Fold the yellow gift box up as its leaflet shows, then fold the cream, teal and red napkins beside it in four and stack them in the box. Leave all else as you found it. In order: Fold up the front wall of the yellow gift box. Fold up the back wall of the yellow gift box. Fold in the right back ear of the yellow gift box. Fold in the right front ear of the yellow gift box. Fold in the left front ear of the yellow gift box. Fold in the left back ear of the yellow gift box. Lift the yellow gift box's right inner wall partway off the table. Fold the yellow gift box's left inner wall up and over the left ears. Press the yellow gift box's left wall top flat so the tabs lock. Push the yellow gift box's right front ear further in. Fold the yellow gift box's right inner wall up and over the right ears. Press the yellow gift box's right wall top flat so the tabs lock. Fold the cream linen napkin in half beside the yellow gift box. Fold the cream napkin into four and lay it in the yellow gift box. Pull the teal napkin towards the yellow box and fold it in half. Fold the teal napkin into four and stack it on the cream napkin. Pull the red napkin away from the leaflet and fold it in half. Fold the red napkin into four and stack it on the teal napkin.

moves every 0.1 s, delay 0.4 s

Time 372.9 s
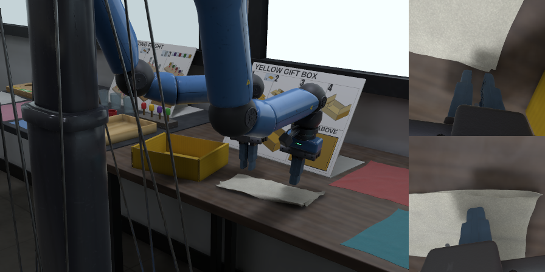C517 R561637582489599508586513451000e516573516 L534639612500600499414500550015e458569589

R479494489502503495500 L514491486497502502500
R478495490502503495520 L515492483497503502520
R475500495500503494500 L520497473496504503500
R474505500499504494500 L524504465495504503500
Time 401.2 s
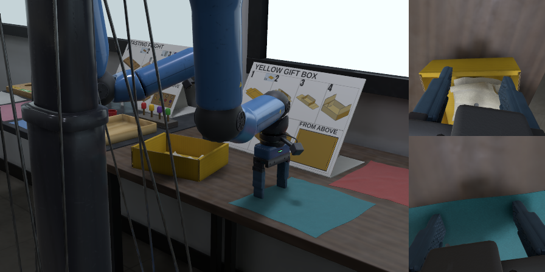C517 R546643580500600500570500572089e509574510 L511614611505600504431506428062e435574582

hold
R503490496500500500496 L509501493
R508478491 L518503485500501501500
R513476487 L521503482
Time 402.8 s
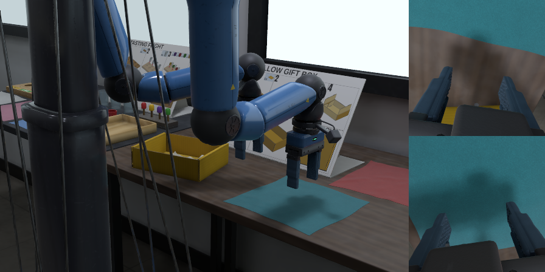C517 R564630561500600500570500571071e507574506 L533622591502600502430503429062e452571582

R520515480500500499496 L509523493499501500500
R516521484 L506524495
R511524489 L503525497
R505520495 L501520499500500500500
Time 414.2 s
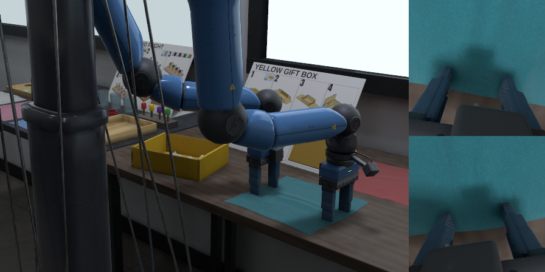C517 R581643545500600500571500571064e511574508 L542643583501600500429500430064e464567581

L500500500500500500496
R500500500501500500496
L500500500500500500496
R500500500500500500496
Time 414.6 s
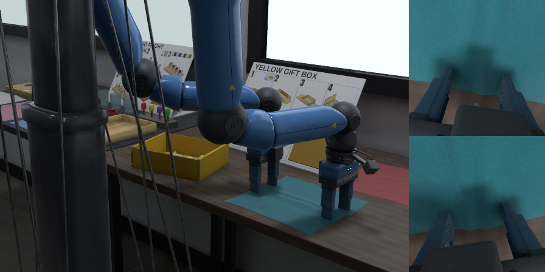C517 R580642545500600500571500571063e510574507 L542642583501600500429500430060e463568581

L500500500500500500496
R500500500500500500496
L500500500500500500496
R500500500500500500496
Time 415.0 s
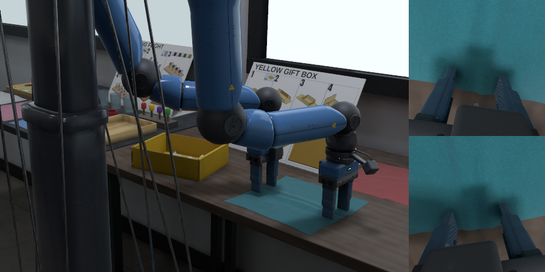C517 R580642545500600501571499571056e510574507 L542642583501600500429500430052e463568581

hold
hold
hold
hold
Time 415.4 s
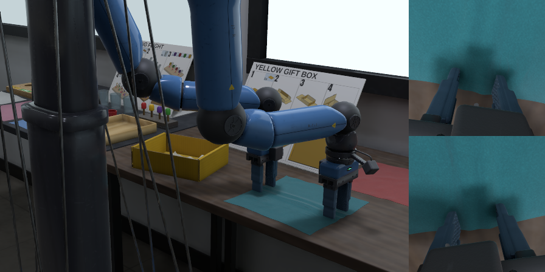C517 R580642545500600500571499571048e510574507 L542642584501600500429500430044e463568581

R500501500 L500501499500500500497
R500503500 L500503499500500500497
R500505500 L500504500
R500505500 L500505500
R500503500500500500497 L500504500
hold
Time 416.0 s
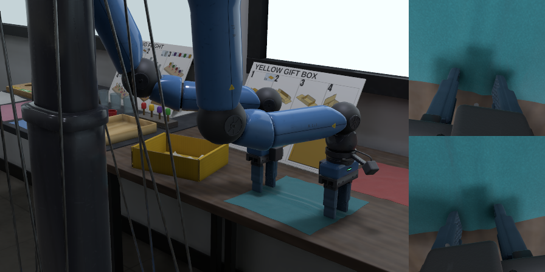C517 R580642545500600500571499571044e510574507 L542642583501600500429500430044e463568581

hold
R500503500500500500496 L500503500500500500496
hold
hold
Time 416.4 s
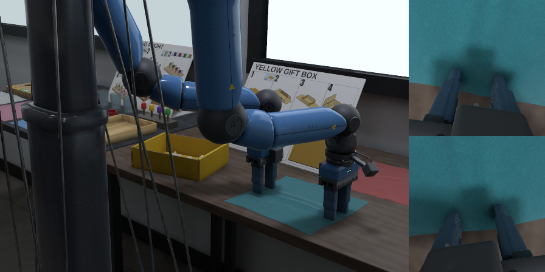C517 R580643545501600500571499571044e510574508 L542643583501600500429500430041e464567581

L500503500500500500506
R500503500500500501496 L500503501500500500506
L500503501500500500506
R500503500501500500497 L500503500500500500508
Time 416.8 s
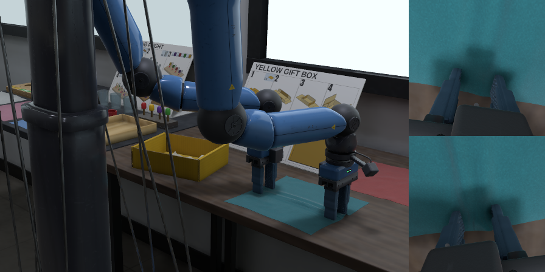C517 R580643545501600500571500571037e510574508 L542643583501600500429500430037e464567581

hold
R500503500500500500496 L500503500500500500496
hold
R500503500 L500503501500500500497
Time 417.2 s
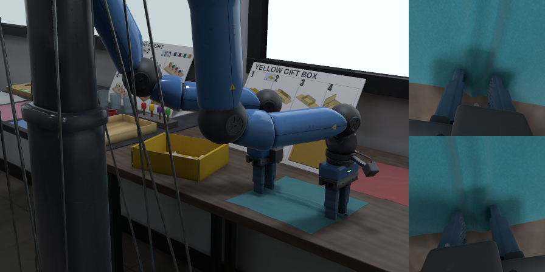C517 R580643545500600500571500571031e511574508 L542643583501600500429500430032e464567581

hold
R500503500500500500496 L500503500500500500496
hold
R500503500500500500497
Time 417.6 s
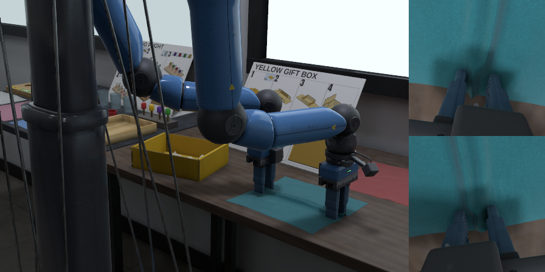C517 R580643545501600500571500571027e510574508 L542643583500600500429500430025e464567581

hold
R500503500500500501496 L500503501500500500496
hold
L499503501500500500497
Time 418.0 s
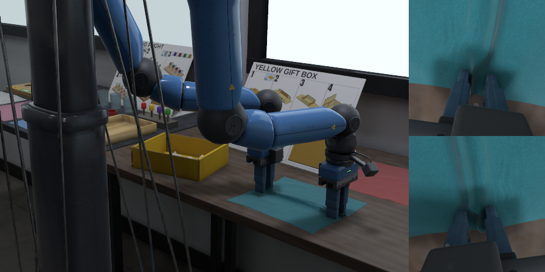C517 R580643545501600500571500571021e510574508 L542643583500600500429500430021e464567581

hold
hold
R500503500500500500496 L500503500500500500497
hold
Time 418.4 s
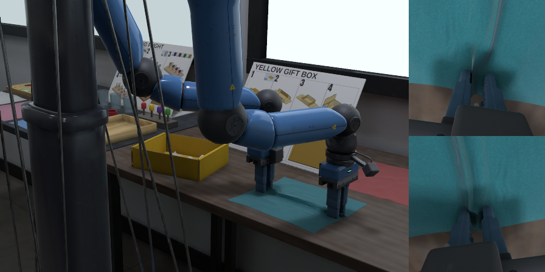C517 R580643545500600500571500571017e511574508 L542643583501600500429501430015e464567581

hold
hold
R500503500500500500496 L500503501500500500497
hold
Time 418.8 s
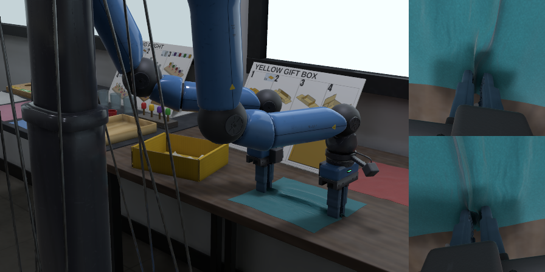C517 R580643545500600500571500571013e511574508 L542643583501600500429501430012e464567581

R500503500500500501497 L499503500500500500497
hold
R500503500500500500504 L499503500500500500505
hold
R499503499500500500497 L499503500500500500497
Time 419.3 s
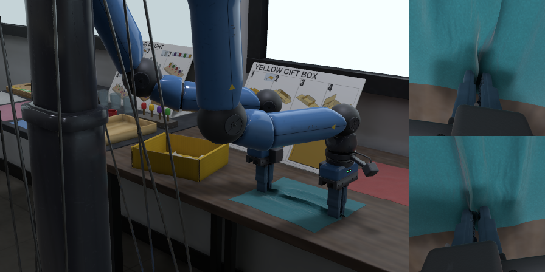C517 R580643545501600500571500571010e510574508 L542643583501600500429501430009e464567581

hold
hold
R500503500500501501497
L499503501
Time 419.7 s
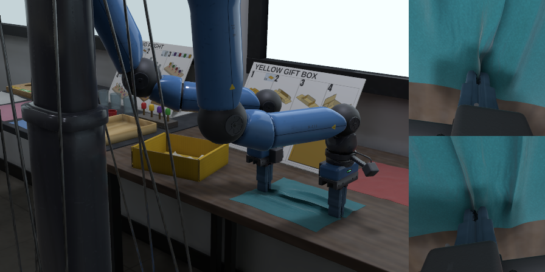C517 R581643545501600500571500571005e511574508 L542643583501600500429501430003e464567581

R500503499500500500500
L499503501500500501506
hold
R500503500500500500506
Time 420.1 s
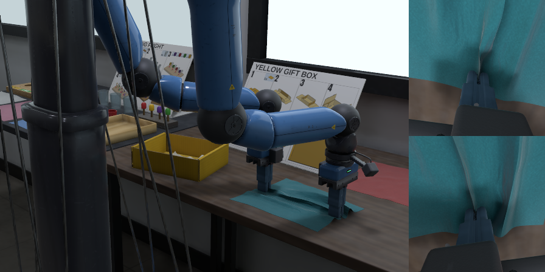C517 R580643545500600500571500571002e511574508 L542643583501600500428501430002e463567581

hold
hold
hold
hold
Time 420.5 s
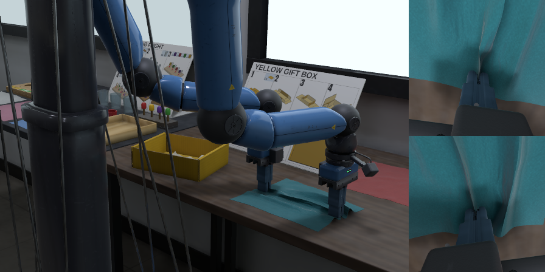C517 R580643545501600500571500571002e510574508 L542643583501600500428501430002e464567581

R500500499 L499500500
R500497499 L499497500
R500492500 L499492501
R500488500 L499488501
R500484500 L499484500
R499483499 L499483500
R500489499 L500489500
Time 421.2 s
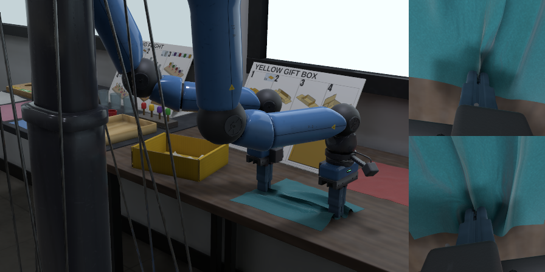C517 R580643545500600500571499571002e510574507 L542643583501600500428501430002e463568581

L500496500
hold
R500500500
R500498500 L500498500
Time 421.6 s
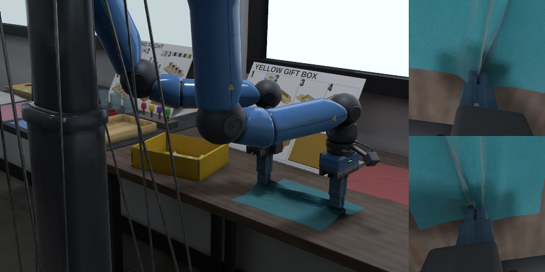C517 R580636545501600500571499571002e509574507 L542636583501600500428501430002e462568581

R499488500 L499488500
R500477500 L499478500
R500471500 L500471500
R500468500 L500468500
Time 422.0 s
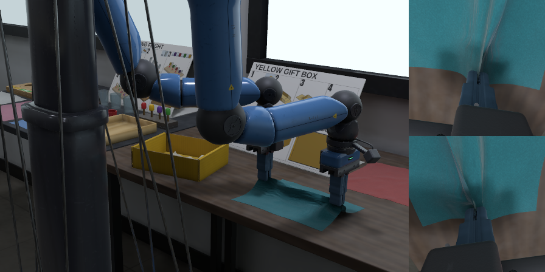C517 R580635545500600500571500571002e510574507 L542635583501600500428501430002e462568581

R500468500 L500468500
R500469500 L500469500
R500473500 L500472500
R500477499500501501500 L500477501
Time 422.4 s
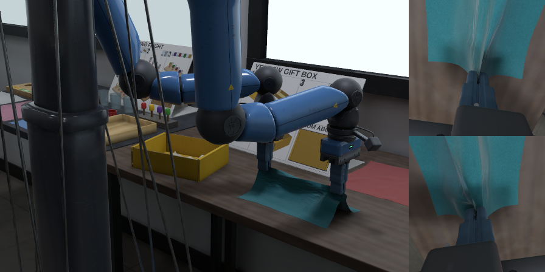C517 R580627545501600500571499571002e510574507 L542626583501600500428501430002e461568581

R497486498500505500500 L503487504500505500500
R493495496500509500500 L506495508500509500500
R491499495500511500500 L508498510500511500500
R491499495500513499500 L509499510501513499500
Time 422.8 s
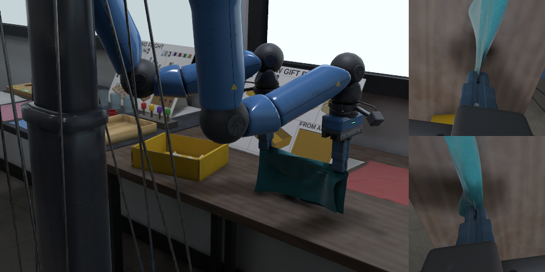C517 R580613545501600500571499571002e512574508 L542613583501600500428501430002e462568581

R490499495500513499500 L510500510501513499500
R489500496500514500500 L511499510500514500500
R488500496500514500500 L512499510500514500500
R487500497501514500500 L513500509501514499500
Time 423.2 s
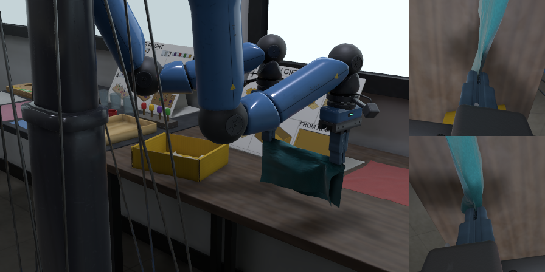C517 R578609543500600501579499562002e510574507 L544609586501600500421501439002e466566582

R487499498501515499500 L513499508501515499500
R486499498500515499500 L513499508500515499500
R485500499500515500500 L514499507500515499500
R485500500500516500500 L514499506501516499500
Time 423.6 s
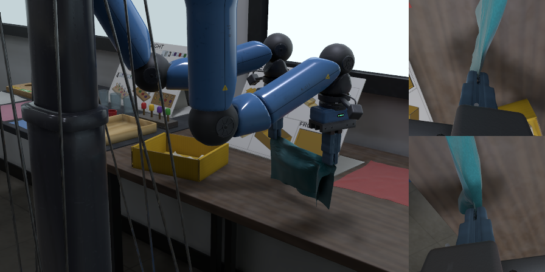C517 R573609541501600500590499544002e505574505 L549609591501600500410501457002e470564583

R485500501500516500500 L515499506501516499500
R486499502500515499500 L515499505500515499500
R485499502500515499500 L515499503500515499500
R485499503500515500500 L515499503500515499500
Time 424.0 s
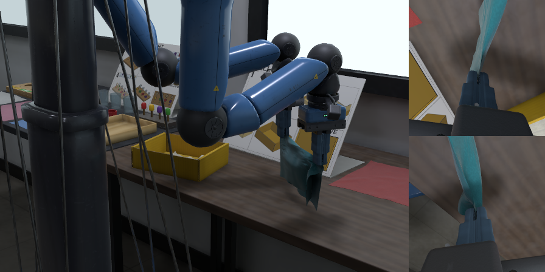C517 R567609541503600501598497522002e500574501 L555609594503600500402503479002e475561585

R486500504500515500500 L514499502500515499500
R486500505500515500500 L513499501500515499500
R486500506500515500500 L513499500500514499500
R487499506500514500500 L513499499500514499500
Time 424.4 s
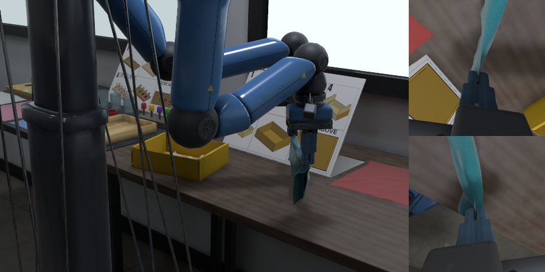C517 R560609542504600500600496498002e495573498 L562608596504600500400504503002e481558586

R488499507500513499500 L512499499500513499500
R489500507500513499500 L511499499500513500500
R490500507500512500500 L511499498500512500500
R491499506500510500500 L509499497500510499500
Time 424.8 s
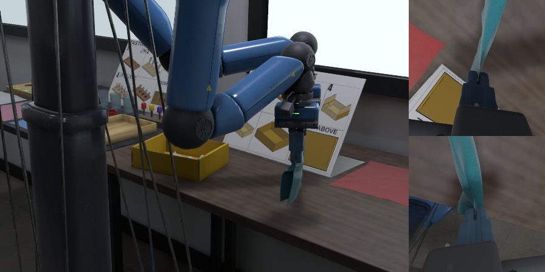C517 R554609544504600499597496475002e494573494 L568608597505600499403505526002e486553587

R494499504500506500500 L505500499500506499500
L501499500
L500499500
L500500500500500500500
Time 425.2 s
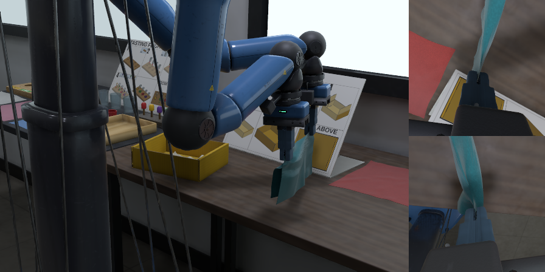C517 R549608547505600498590494456002e494573492 L573608596505600498411505544002e491549587

hold
hold
hold
hold
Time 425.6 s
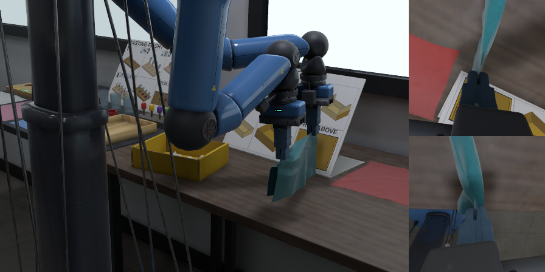C517 R548608548505600497587494451002e495573492 L575608596505600498413506549002e492548587

L499499500
hold
hold
hold
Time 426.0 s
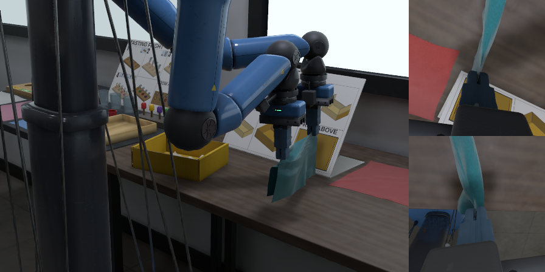C517 R548608548505600497587494451002e495573492 L575608596505600497413506549002e492548587

hold
R501509499499500499500 L498509501499500498500
R502518498498500497500 L495517503498500496500
R497520501498500495500 L489519506497500495500
R490519506497500494500 L485518508497500494500
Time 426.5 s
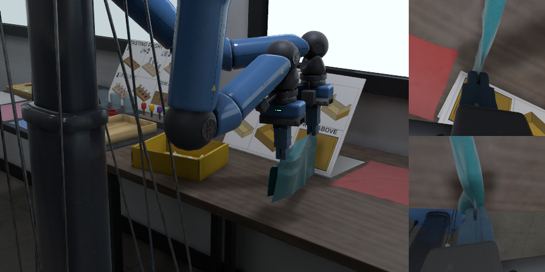C517 R548608548505600497587494452002e495573492 L575608596505600497413506549002e492548587

R484518509497500494500 L483518509497500494500
R479518511497500494500 L482519510497500494500
R477518512497500494500 L481520511497500494500
R477518513497500494500 L481520511497500494500
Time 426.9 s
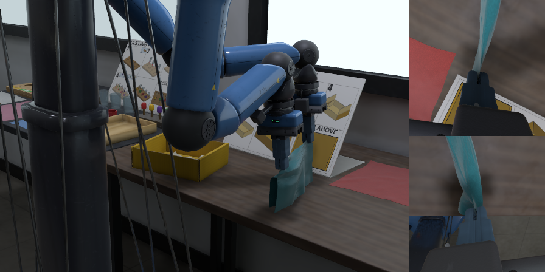C517 R547616548510599494587488452002e494572489 L571615597511599494414513549002e487552588

R477518513497500495500 L481519511497500494500
R477519512497500495500 L480519511497500494500
R478518512497500495500 L480519511496500494500
R478517512497500495500 L481518511496500494500
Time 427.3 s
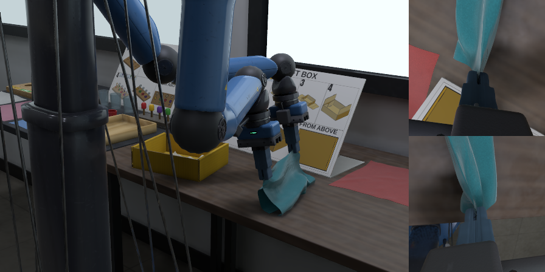C517 R538624553520597489585477453002e499572485 L563623602520597489415523548002e475561590

R480517511497500494500 L482517510497500494500
R481516510497500495500 L483516510498500494500
R483514509498500496500 L484514509498500495500
R484512509498501496500 L485512508497500496500
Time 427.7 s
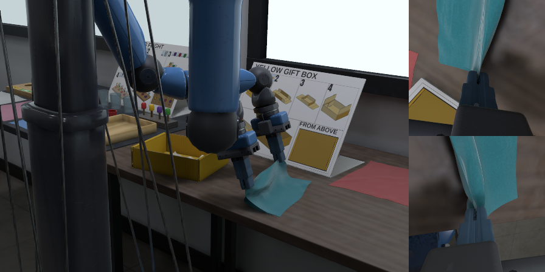C517 R528632559529595484583467454002e505573488 L555632607529594484418533546002e464567591

R487509507498500497500 L487510507498500497500
R490507505499500499514 L490508506499500498514
R494504503500500500500 L495504503
R498501501500500500500
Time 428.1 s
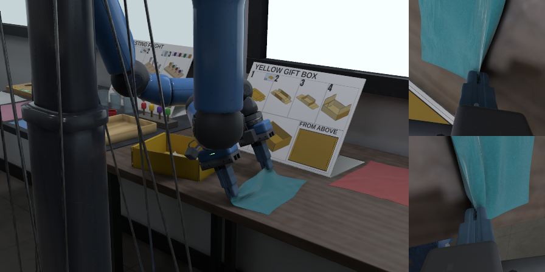C517 R521639563536591481580460455002e508574496 L548638611536591481421541545002e455570591

hold
hold
hold
hold
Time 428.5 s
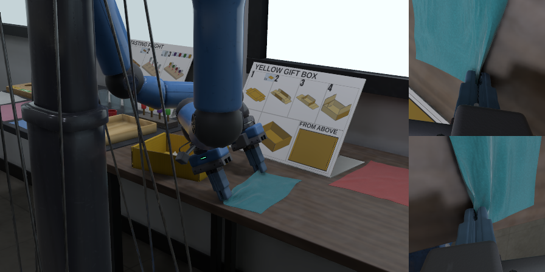C517 R516642566538590479578456456004e508574501 L544642613539590478422544544006e451571591

hold
R497498501500500500505 L497498501500500500504
R495495503500500501507 L495495502500500500506
R495494503501500501500 L495493503500500501500
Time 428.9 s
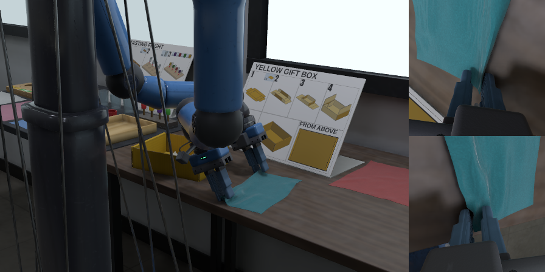C517 R516642566539590479578456456016e508574501 L544641613539590479422544544016e451571591

R496493502501500502507 L496493502501500502510
R495487502502500504500 L495487502502500504500
R495479502504500506504 L495478502503500506504
R502471500506499507500 L501470499503501509500
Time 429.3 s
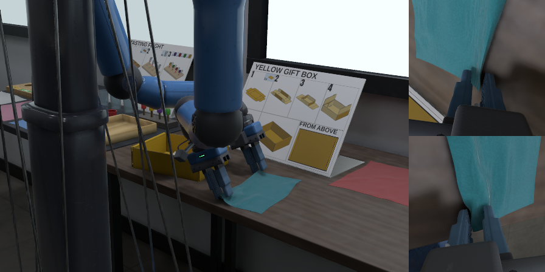C517 R515640567538590479579456456023e508574502 L542640614539590479422544544016e450571591

R508468497508499508500 L507468494503502511500
R507479497506500505500 L506479495502501508500
R503493499502500502500
L500500500
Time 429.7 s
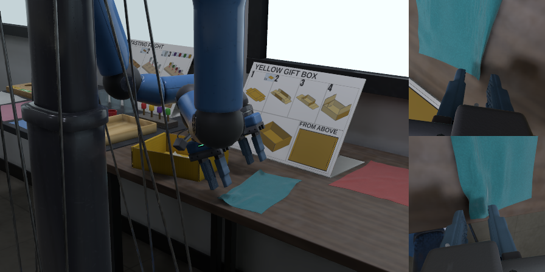C517 R513633567532593483581464454030e508574499 L540633615532593482419537546030e450571590

R500500501
hold
hold
R508501496501493501504 L496500500500494501503
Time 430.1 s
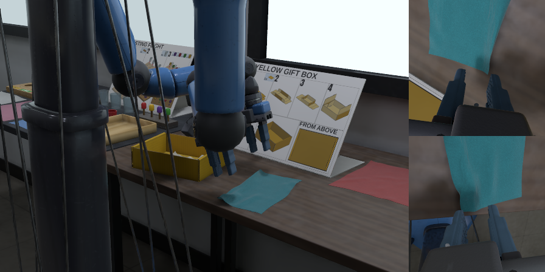C517 R516626566525596490584473453030e508574493 L542626613523596484417528547030e455570591

R515502494502486502507 L492501501500487503507
R517501493502485502500 L490502501500485503500
R517501495502485501510 L490501500500486503510
R518501497502485502500 L490501499499486503500
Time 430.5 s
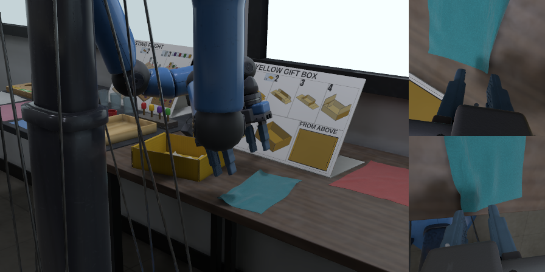C517 R516626567526596490585473454030e508574493 L542625614523596484416528546030e455570591

R518501498502485502513 L490501497499485503503
R518501500502484502500 L490501496499485503500
R517501501502484502507 L491501495499485503503
R517500502502485502500 L491501493499485503500
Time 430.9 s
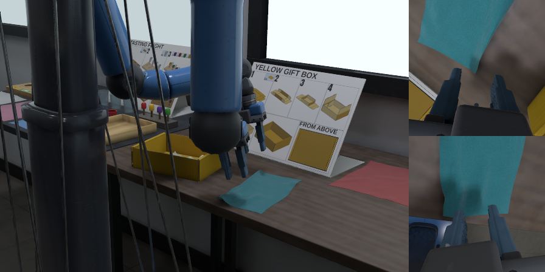C517 R523626564524597498593476472030e507572485 L538626614522597488408525529040e452571589

R516501502501485502503 L492501492499486503503
R515501503501485503500 L492502492498486503500
R515500504501485503503 L493501492498485503504
R514500506501484502500 L494500490498485503500
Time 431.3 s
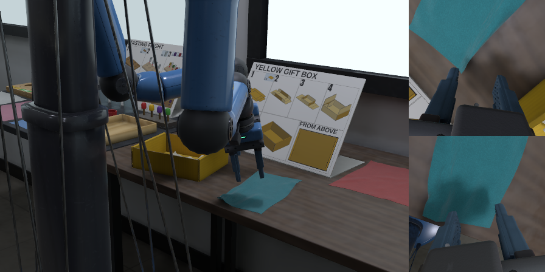C517 R531627564520598506598481494047e502571482 L534627612520598491402521506046e448572587

R514501506500484502503 L494501489498485502503
R513501506500485503500 L495501489498486502500
R511500507500485503504 L497500488498486502503
R510500507500485503500 L497500487497485502500
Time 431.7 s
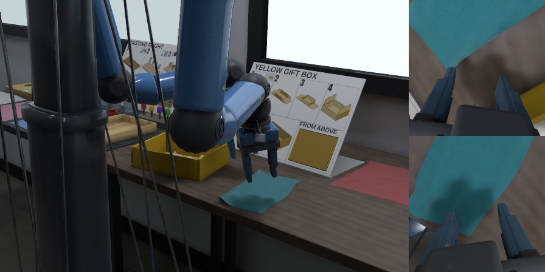C517 R539627565512598513597485519053e498572485 L530627608517598493403515481053e445573586

R510500508500485503503 L498501487497485502503
R508500508500485503500 L500500487497485502500
R507500509500485503503 L501500487497485502504
R506500509499485502500 L501500487497486502500
